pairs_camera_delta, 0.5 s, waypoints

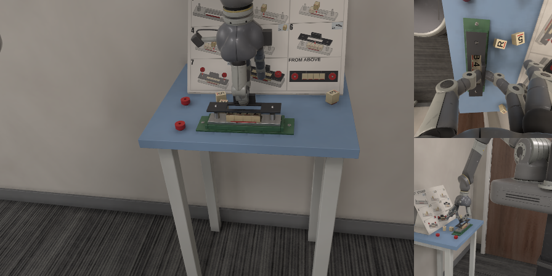R 86 -103 823, 13 76 63, 21 -65 74, 2, tips 0 -14 175, 30 95 177, 0 12 177, -30 94 176. Base. Camera 477, -11 -81 -57

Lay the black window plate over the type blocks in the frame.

position x=+1 y=+9 z=+7 grip=-2 thumb thumb_x=+0 thumb_y=+18 thumb_z=-8 index index_x=+0 index_y=+0 index_z=+0 middle middle_x=+0 middle_y=-28 middle_z=-14 ring ring_x=+0 ring_y=+0 ring_z=+0 | base forward=+0 left=+0 turn_left=+0.0
